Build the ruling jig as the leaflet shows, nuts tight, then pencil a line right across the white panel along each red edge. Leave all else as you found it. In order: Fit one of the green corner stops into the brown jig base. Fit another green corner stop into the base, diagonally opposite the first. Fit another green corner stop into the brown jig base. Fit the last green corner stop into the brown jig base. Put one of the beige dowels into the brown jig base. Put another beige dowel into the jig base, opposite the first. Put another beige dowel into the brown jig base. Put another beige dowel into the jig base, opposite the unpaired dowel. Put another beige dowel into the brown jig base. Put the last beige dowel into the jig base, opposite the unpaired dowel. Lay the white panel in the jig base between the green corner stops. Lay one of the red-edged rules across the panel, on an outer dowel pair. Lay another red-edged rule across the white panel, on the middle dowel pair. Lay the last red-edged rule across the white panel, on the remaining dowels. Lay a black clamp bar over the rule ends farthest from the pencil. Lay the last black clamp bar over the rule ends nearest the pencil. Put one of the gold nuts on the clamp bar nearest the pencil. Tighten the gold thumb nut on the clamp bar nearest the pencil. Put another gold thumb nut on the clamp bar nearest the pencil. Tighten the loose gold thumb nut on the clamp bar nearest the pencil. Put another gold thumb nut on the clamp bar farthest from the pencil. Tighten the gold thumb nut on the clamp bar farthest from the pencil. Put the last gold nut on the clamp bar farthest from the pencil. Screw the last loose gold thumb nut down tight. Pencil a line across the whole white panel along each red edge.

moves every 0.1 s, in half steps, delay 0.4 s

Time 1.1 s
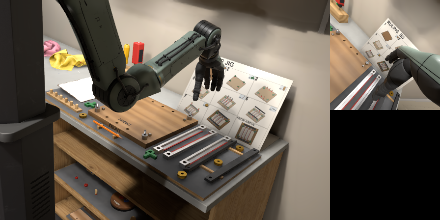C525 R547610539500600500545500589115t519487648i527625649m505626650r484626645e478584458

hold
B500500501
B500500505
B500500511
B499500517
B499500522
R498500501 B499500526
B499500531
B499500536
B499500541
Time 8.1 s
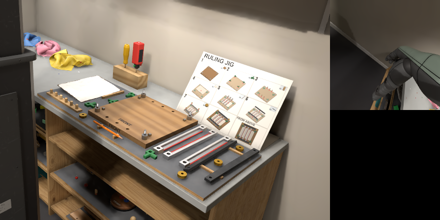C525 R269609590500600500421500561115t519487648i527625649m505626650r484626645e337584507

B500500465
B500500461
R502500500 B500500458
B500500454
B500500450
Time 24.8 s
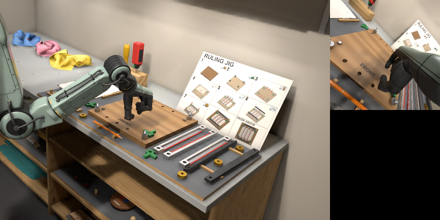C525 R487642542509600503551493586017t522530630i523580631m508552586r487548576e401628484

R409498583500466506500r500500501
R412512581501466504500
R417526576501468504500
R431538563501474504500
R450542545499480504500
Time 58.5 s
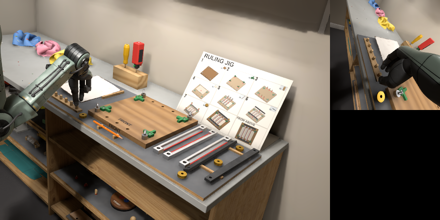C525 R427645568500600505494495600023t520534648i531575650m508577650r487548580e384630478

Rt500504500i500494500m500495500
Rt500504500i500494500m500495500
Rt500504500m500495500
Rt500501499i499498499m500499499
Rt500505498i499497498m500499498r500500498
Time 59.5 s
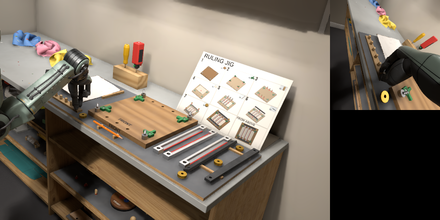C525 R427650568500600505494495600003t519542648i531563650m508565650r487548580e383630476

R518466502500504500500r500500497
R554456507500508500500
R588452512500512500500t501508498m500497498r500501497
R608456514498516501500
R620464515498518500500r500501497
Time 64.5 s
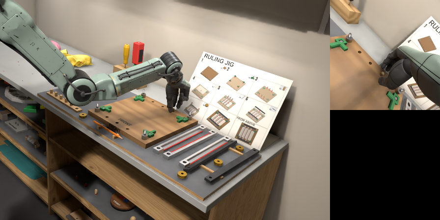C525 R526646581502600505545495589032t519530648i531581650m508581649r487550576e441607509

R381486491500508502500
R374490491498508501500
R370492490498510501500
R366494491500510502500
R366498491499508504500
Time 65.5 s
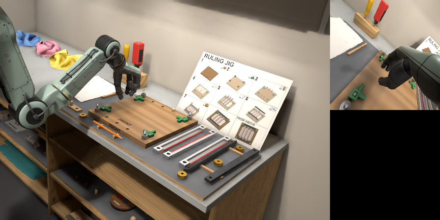C525 R470636577504600505557494582032t519530648i530581650m508582649r487548579e403627496

R393512492500506502500
R405512493500506502500
R423510495
R457506498499502504500
hold
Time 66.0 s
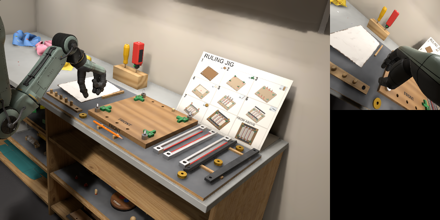C525 R439638575505600504563494577032t519530648i530581650m508582649r487548579e386630481

hold
hold
R495522505t500501500i500498500m500498500
R489540510t500504500i500495500m500496500
R492540508
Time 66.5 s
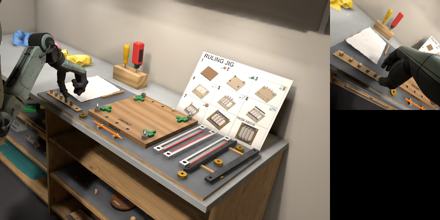C525 R420640573504600504567494574032t519530648i530581650m508582649r487548579e384630474

R497532505i500495500m500496500
R498524501t500503500i500495500m500496500
R498514500i500495500m500496500
R500506500t500503500i500495500m500496500
Rt500503500i500495500m500496500
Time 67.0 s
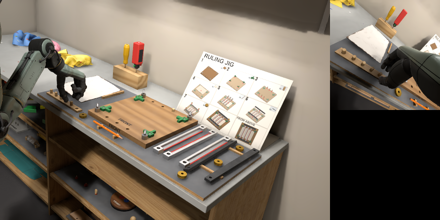C525 R419646575503600503566495575025t519533648i530577650m508578649r487548579e383630472

R500500500t500503500i500495500m500496500
R500500500t500503501i500495500m500496501
Rt500503501i500494500m500496501
Rt500504500i500495500m500495500
Rt500506500m500494500
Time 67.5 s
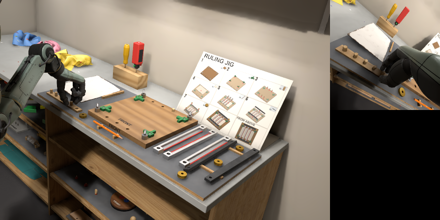C525 R419650575503600504566495575015t520537648i530570650m508572649r487548579e383630471

Rt500506500m500495500
Rt500503499i500498499m500499499
R500498500t500507497i499496498m500497497r500501498
R500488500t500510496i499495498m500495496r500500496
R505474497500498500500
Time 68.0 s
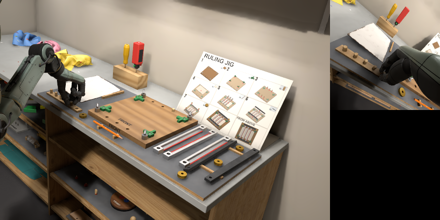C525 R419650575503600504566495575004t520542649i530563650m508566651r487548579e383630471

R525460482500496500500t500506498i500498500m500496498r500500497
R549450467500494500500m499495498r500500497
R564452456500494500500r500500497
R569458453500492500500t500507498i499498499r500500497
R572464452500492500500t500508498m500494497r500501497
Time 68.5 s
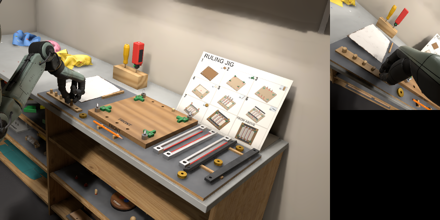C525 R419647575503600504566495575000t520544648i530560649m508566650r487548576e383630472

R572470452498492500500i499497499r500501497
R572476452498492500500t500509498m500493497r500501497
R574490450498492500500t500509497r500501498
R574504450499492498500r500501498
R577514449499492498500
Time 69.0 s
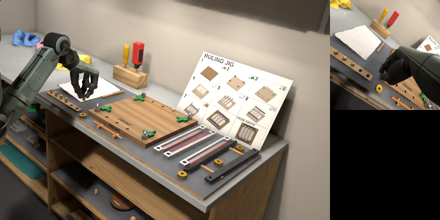C525 R436635563502600505561495579000t520544648i530560650m508566650r487549571e383630475

R579518447498492500500r499502499
R581522446500490500500
R587528441500490500500
R589532440498490500500
R574532450499492498500
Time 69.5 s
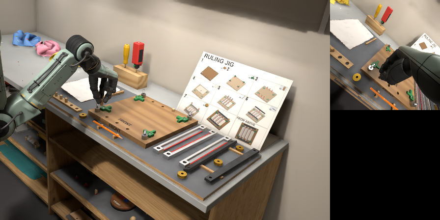C525 R456634549503600505554495584000t520544648i530560650m508566650r487550568e387630479

R552530464499496498500
R525518482
R507506496
hold
hold
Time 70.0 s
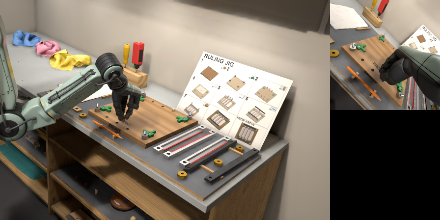C525 R479641534502600505545494589000t520544648i530560650m508566650r486552567e397629481

hold
hold
R500504498
R500508498500498500500
R500508498
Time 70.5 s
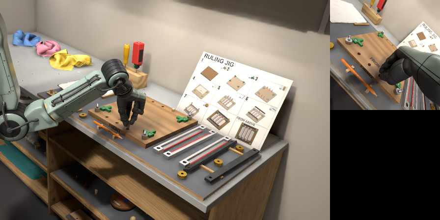C525 R482644532502600505545495589000t520544648i530560650m508566650r486552567e398629481

R500506500
R500508500
R500508500
Rt500507498i500498499
R500502500t500506498i500499499m499494497
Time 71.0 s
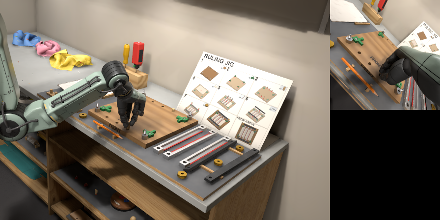C525 R482645531502600505544495590000t520544648i530560650m508566650r486552567e398629481

Rt500505499
hold
Rt500504499m500496498
R500504500t500502499i500499500m500499499
R500506500t500500499i500501500m500501500
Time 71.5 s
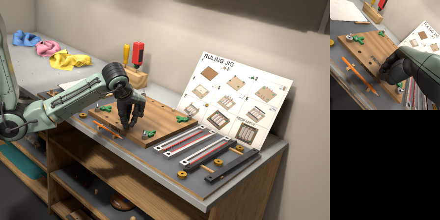C525 R482646531502600505544495590000t520544648i531560649m508566650r486552567e398629481

R500506500t500499500
Ri500502500m500501500
Rt500499500m500501500
Rt500497500i500504500m500503500
R500498500t500493500i501510500m500508500r500498503
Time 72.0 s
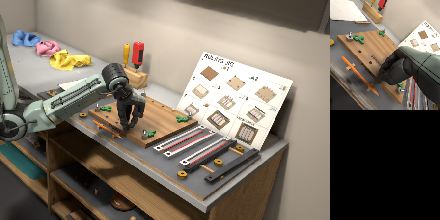C525 R482647531502600505544495590001t520543648i531560649m508567650r486552567e397629481

R500496500t500490500i500516500m500510499r501497507
Rt500489501i500516501m500511500r501497508
R500496500t500493500r501498508
R500484500t500497500
R495472505t500501500r500500503
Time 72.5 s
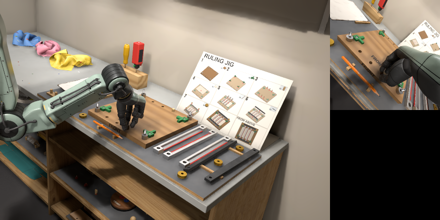C525 R482647531502600505544495590014t520538648i531568649m508573650r486551569e397629481

R468466523r500500502
R437466544
R416466557
R408464564
R407468566
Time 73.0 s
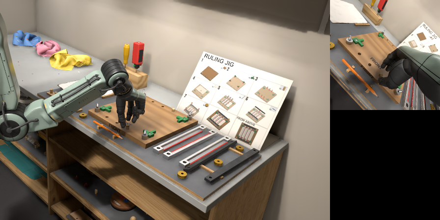C525 R481643532502600505544495590032t520530649i531581650m508582650r487548579e398629481

R407474566
R410484562
R415492561
R417502560
R418510558
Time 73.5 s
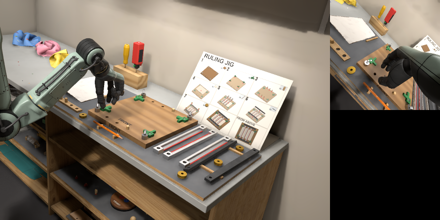C525 R458634549503600504544495589031t520531649i531581650m508582650r487548580e390630481

R420518556
R420522556
R420526556
R425524552
R435522546
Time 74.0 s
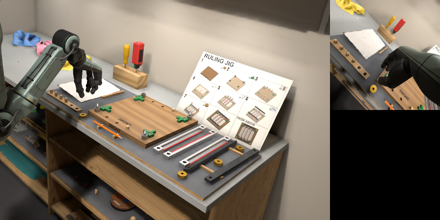C525 R434633565503600504544495589031t520531649i531581650m508582650r487548580e385630478

R457514531
R483506512
hold
hold
R495520503t500501500i500498500m501499500
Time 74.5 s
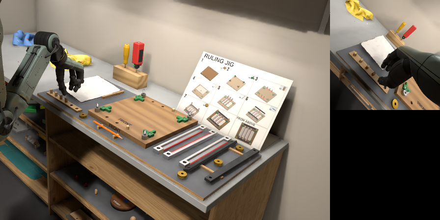C525 R416639578503600504544495590031t520531649i531581650m508582650r487548580e385630478

R490540506t500505500i500495500m501495500
R491542504t500506500i500494500
R495532503i500494500m500494500
R498522501t499505500i500494500m500494500
R500516500t499505500i500494500m500494500
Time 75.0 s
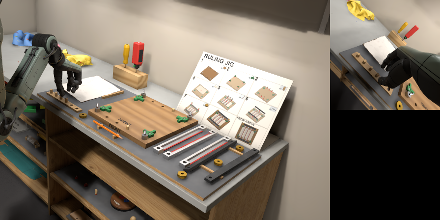C525 R413643580502600504544495590030t520531649i531580650m508581650r487548580e384630477

Rt500505500i500494500m500494500
Rt500505500i500494500m500494500
Rt500505500i500494500m500494500
Rt500505500i500494500m500494500
Rt500502499i499498499m499498499
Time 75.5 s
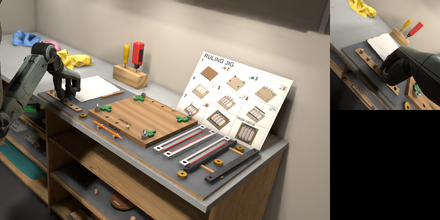C525 R412650581502600504544495590012t519540649i531571650m509572650r487548580e384630473

Rt500505498i499497498m499498498r500500499
Rt501509497i498496498m499497498r500500497
Rt501511496i499495498m500496498r500500496
Rt501510497r500500496
R500498500i499494498m500495498r500500496
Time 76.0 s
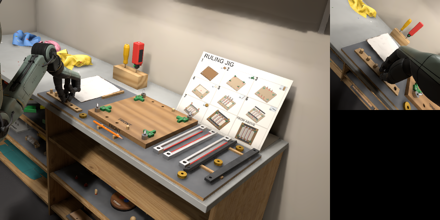C525 R412650581502600505544495590003t519543649i531565651m508566650r487548580e384630473

R500486500r500500497
R506474501r500500497
R538466503r500501497
R577464507
R606468512r500501497
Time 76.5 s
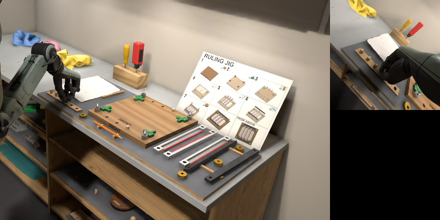C525 R412649581502600504544495590000t519546648i531564650m508565650r487548574e384630473

R622474514
R627478513r499501498
R627482513
R627488511r500502499
R629492511
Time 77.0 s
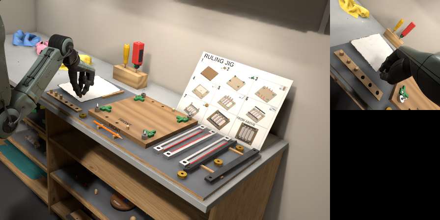C525 R430641583502600505544495590000t519546648i531564650m508565650r487549569e387630483

R629498511500502498500
R629504513
R629508513
R626510515
R626514515
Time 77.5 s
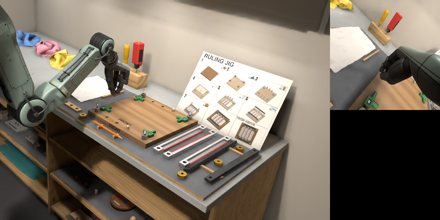C525 R462637586501600504544495590000t519546648i531564650m508565650r487551568e403626499

R622516514
R602520511
R576522509
R540514506
hold
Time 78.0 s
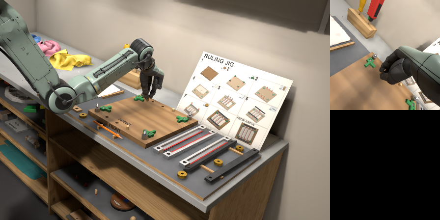C525 R501640589501600504544496590000t519546648i531564650m508565650r487552568e425616509

hold
hold
R500502502
hold
R500504500
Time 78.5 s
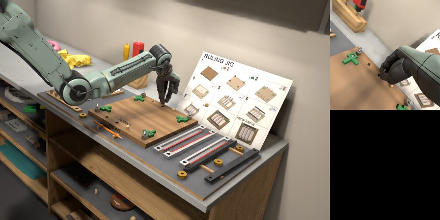C525 R515643591502600505544495589000t519546648i531564650m508565650r487552568e436609512

R500506500t502510497
R500510500
R500510500
R500508500
R500506500
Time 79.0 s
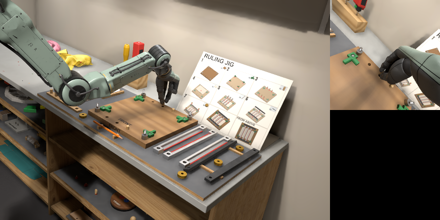C525 R515644591502600505544495589000t519546648i531564650m508565650r487552568e435609512

R498506500
hold
hold
hold
R500502500t501505499i499497499m500498499
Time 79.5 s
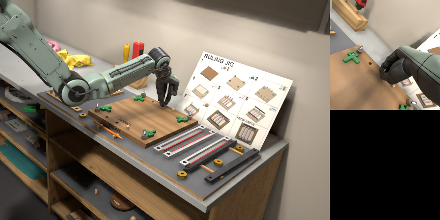C525 R515646591502600505544495589000t520546648i531564650m508565650r487552568e435610512

R500506500t500501500i500499500m500499500
R500506500t500499500i500501500m500501500
R500504500
R500500500t500499500i500501500m500501500
Ri500502500m500502500
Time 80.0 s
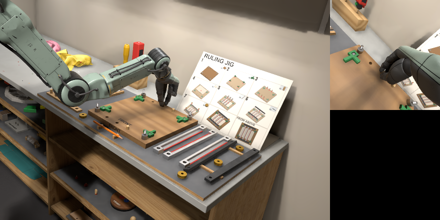C525 R515647591502600505545495589000t520545649i531564650m508565650r487552568e435610512

R500498500t500495500i500506500m500506500r500500501
R500498500t500491500i500513500m500512500r500498505
R500496500t500489500i499513500m500513500r500499506
R500494500t500490500i499510500m500510500r500499506
R500484500t500495500r500499506
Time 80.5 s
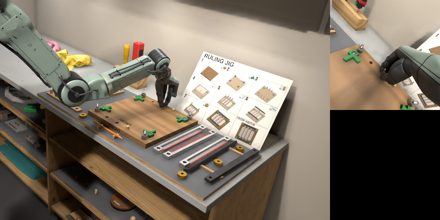C525 R515647591502600505545495589005t519543649i532567650m508567650r487552568e435610512

R494474500m500501500r500498505
R461472499r500499504
R425474496
R398480495
R386482496
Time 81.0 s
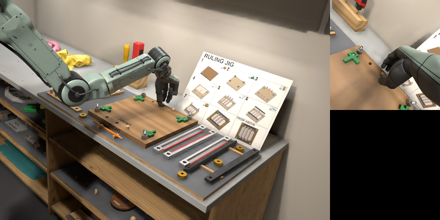C525 R515645591502600505545495589032t519531649i531582650m508582650r487549576e435610512

R382486495
R384490494
R382492493
R380494495
R379496497
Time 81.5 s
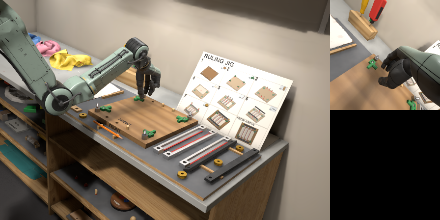C525 R491638590503600505545494589032t519531649i531582650m508581650r487549579e422618508

R379498497
R380502495
R380504495
R382506495
R382508495
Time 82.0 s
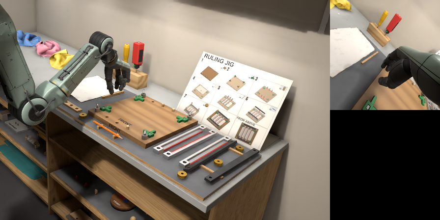C525 R462636589503600505545494589032t519531649i531582650m508581650r487549579e404626500

R382512495
R386512494
R402512494
R425510496
R459506498
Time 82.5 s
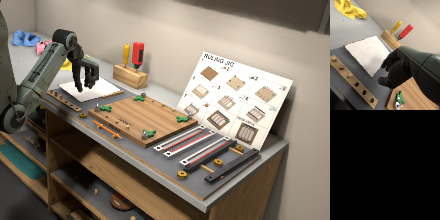C525 R430637587503600505545494589032t519531649i531582650m508581650r487549579e390629490

R487500501
hold
hold
R495522505t500502500i500497500m500498500
R488540507t500505500i500494500m500495500
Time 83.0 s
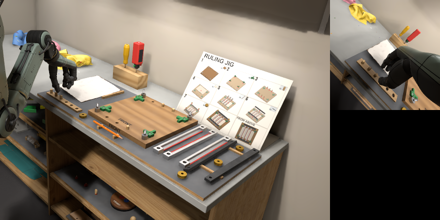C525 R407640586503600505545494589032t519531649i531582650m508581650r487549579e385630482

R490542506t500505500i500494500
R495532503t500505500i500494500m500495500
R498522500t500504500i500494500m500495500
R498514500t500504500i500494500m500495500
R500508500t500504500i500493500m500495500
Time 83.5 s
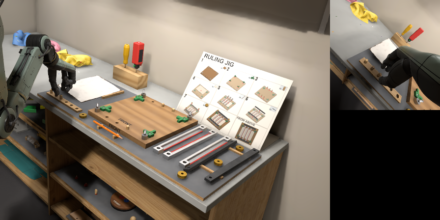C525 R405645587502600504544495589025t519534649i531578650m508578650r487549579e385630481

Rt500504500i500493500m500495500
Rt500505500i500493499m500495500
Rt500505500i500494499m500495500
Rt500505500m500495500
Rt500502499i500499499m500499499
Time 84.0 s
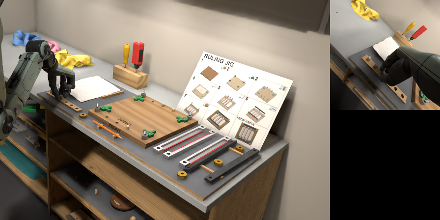C525 R405650588502600505545495589010t520540649i531568651m508571650r487549579e385630478

Rt500506498i499498499m500498498r500500499
Rt501510496i499496498m500496497r500500496
hold
R500498500t501509497i499495499m499494498r500500496
R500488500r500500497
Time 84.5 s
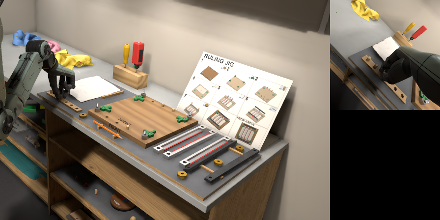C525 R405650588502600505545495589002t520543649i531562650m508566651r487549579e385630478

R505472497t500508498i499497499r500500497
R528460480m500494497r500501497
R557452463
R575452448t499508497r500501497
R585456441
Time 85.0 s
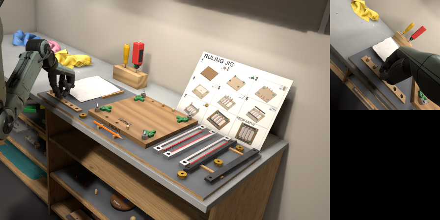C525 R405648588502600505544495589000t521545648i531561650m507566650r487549574e385630479

R587462441r500501497
R584466443
R584470445
R584474445
R584480443
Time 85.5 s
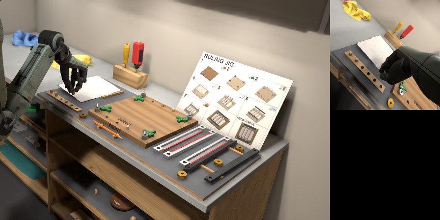C525 R422636575502600505544494589000t520545648i531561649m508566650r487550569e385630478

R585502441
R586522443
R589538442
R590550438
R579554446
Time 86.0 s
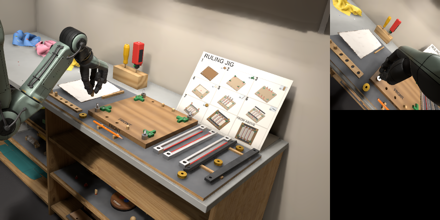C525 R445629560502600506544494589000t520545648i531561649m508566650r487551568e388630482

R562548458
R537532474
hold
R500502500
hold
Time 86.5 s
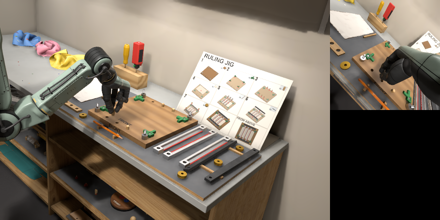C525 R468641544501600505544495590000t520545648i531561649m508566650r487551568e391630481

hold
hold
R500504500
R500508498t498508498r499501499
R499510498
